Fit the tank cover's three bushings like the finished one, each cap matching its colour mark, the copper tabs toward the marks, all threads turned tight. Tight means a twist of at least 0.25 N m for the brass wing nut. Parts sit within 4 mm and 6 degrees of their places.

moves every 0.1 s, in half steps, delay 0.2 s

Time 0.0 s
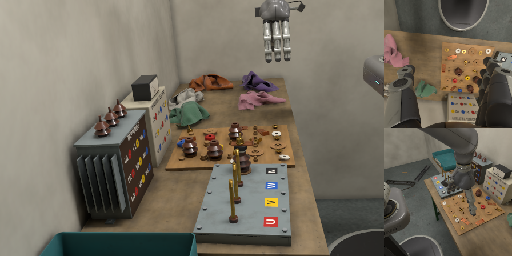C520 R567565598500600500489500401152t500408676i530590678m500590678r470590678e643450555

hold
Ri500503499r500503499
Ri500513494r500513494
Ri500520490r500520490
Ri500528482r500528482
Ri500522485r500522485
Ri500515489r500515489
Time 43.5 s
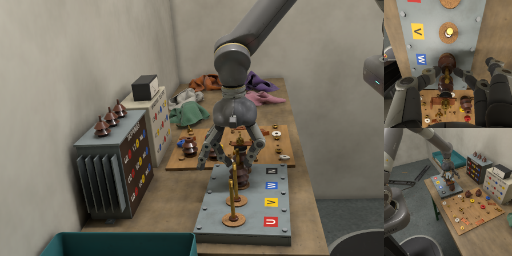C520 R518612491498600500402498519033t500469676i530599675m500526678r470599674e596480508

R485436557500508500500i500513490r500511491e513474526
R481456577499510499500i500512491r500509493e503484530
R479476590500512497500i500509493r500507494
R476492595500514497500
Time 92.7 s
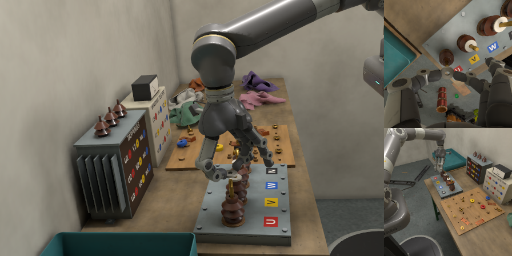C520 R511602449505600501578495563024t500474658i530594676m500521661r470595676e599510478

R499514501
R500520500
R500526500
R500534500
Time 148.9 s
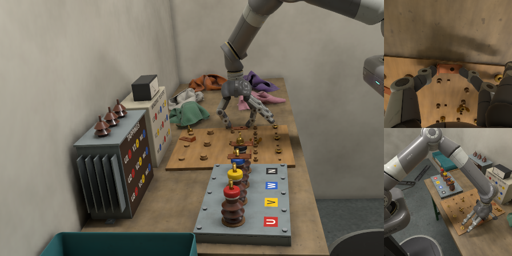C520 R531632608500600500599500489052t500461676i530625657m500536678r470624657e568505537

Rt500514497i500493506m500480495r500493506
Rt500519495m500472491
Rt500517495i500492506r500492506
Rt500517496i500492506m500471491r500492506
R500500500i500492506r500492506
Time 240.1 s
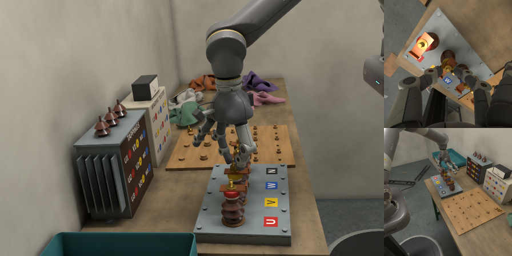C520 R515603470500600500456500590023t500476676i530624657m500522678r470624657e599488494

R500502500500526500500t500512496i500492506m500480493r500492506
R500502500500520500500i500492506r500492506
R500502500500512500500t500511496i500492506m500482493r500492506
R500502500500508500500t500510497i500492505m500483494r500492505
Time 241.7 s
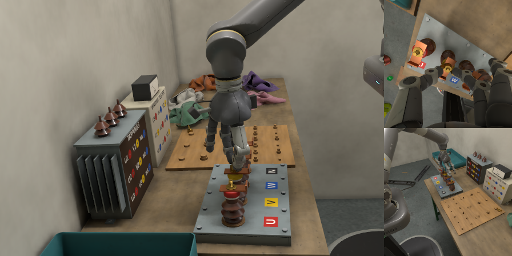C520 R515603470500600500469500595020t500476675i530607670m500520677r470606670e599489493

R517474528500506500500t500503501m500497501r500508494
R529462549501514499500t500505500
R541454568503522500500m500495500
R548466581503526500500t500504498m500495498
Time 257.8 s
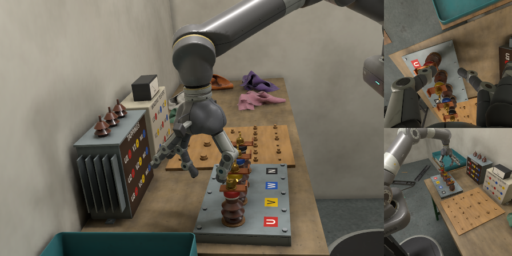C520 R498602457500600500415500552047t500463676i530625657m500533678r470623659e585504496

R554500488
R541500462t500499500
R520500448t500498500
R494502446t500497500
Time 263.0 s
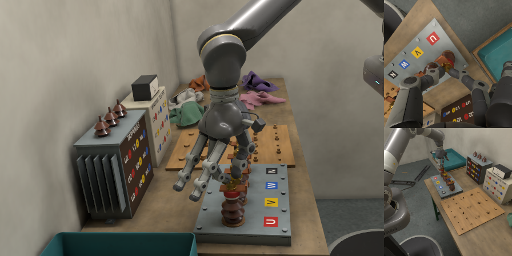C520 R510603449499600500420500439000t500485672i530621660m500507672r470620661e588497499

R501500501500538500500t500491503m500514505
R499502501499548499500t500495501m500506501
R500500500500556500500t500498500m500501500
R500498500500562500500t500501500m500498500
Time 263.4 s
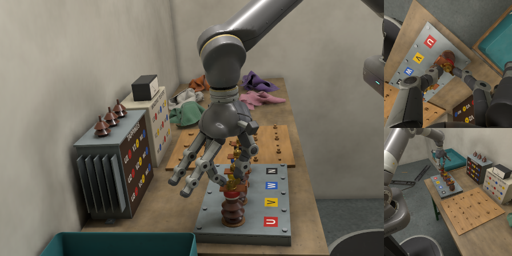C520 R510603449500600500407500464024t500475676i530625657m500523679r470625657e589497497

R501500499500564500500
R500500500500564500500e514504479
R500500500500564500500t500502499m500498499
R500502500500564500500
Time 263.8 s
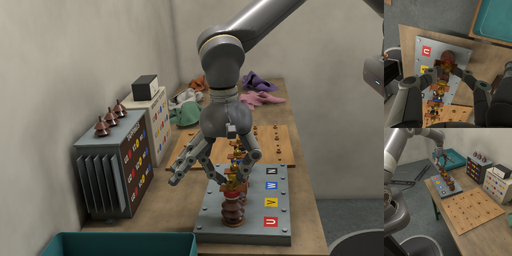C520 R510603449500600500401500513024t500475677i530625657m500523679r470625657e591498494

R500502500500566500500t500503499m500497499
R500504500500566500500
R500504500500562500500m500497499
R500504500500558500500t500504499
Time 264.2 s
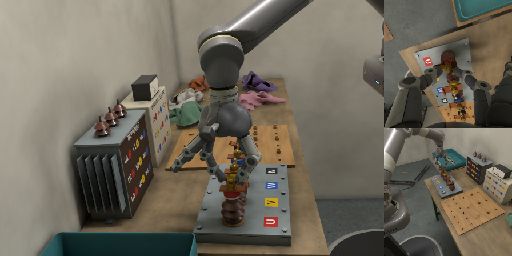C520 R510603449500600500419500559024t500475676i530625657m500522678r470625657e593499490

R500504500500554500500
R499502501500548500500m500496499
R499504501500544500500t500504499
R499504501501538501500m500495499
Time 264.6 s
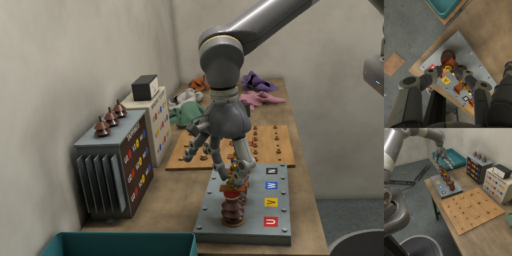C520 R511603449500600500450500587024t500475676i530625657m500523678r470625657e595500488

R499502501501534501500
R499504501500530500500t500505499m500494499
R499504501500522500500m500493498
R499504501500516500500
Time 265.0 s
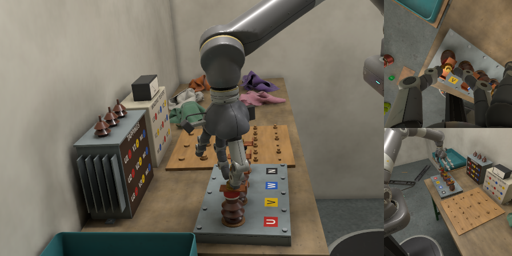C520 R511603449500600500474500597025t500475676i530625657m500524679r470625657e596500486

R499504501500510500500m500492498
Rt500505498
Rm500491497
hold
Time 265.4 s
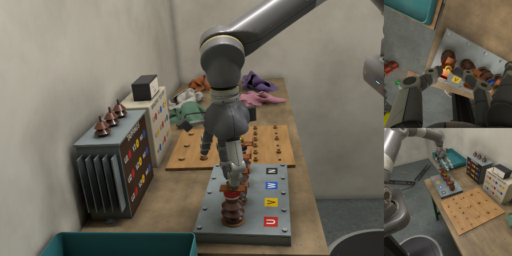C520 R511603449500600500480500598025t500476676i530625657m500524678r470625657e597501485

Rt500506498m500490497
Rt500504499m500493498
Rt500505498i500497503m500491497r500497503
R497502503500498500500i500497502
R497500503500486500500t500501499i500499501m500496498r500498501
R497498503500480500500t500498500i500501499m500501500r500501499
R497496503500484500500t500496500i500503498m500503500
R499488501500490500500r500505496
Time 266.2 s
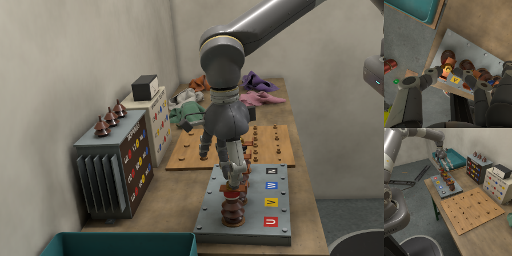C520 R511603449500600500472500596024t500475676i530623658m500523678r470621660e596500486

R499478501t500497500
R501462501t500499500r500502498
R501442501
R500430500
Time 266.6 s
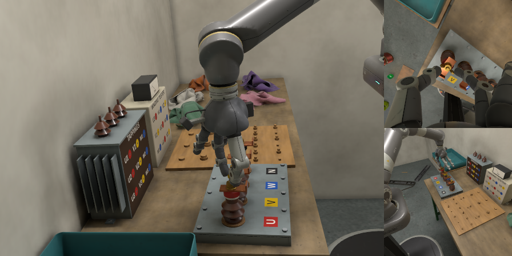C520 R510600450500600500466500594031t500472676i530625657m500526678r470624657e597498488

R500428500
R500440500
R500458500
R500476500
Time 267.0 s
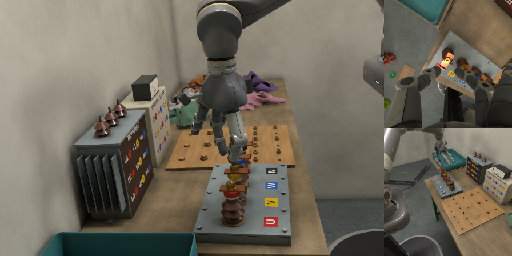C520 R510585449499600500466500594031t500471676i530625657m500526678r470624657e599493490

R500490500
hold
hold
hold
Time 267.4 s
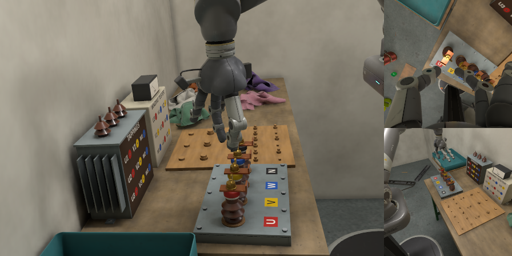C520 R510580449500600500466500594031t500471676i530625657m500526678r470624657e599492490

hold
hold
hold
hold
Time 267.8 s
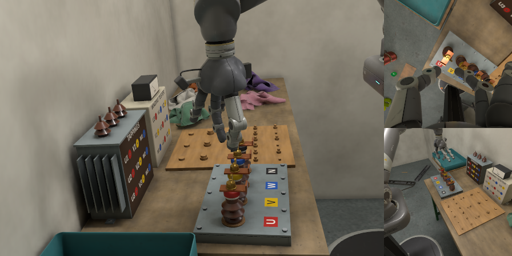C520 R510580449500600500466500594031t500471676i530625657m500526678r470624657e599492490

hold
hold
hold
hold
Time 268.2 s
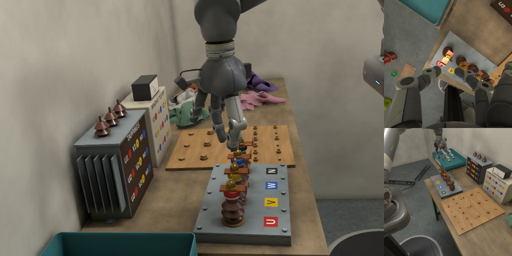C520 R510580449500600500466500594031t500471676i530625657m500526678r470624657e599492490

done
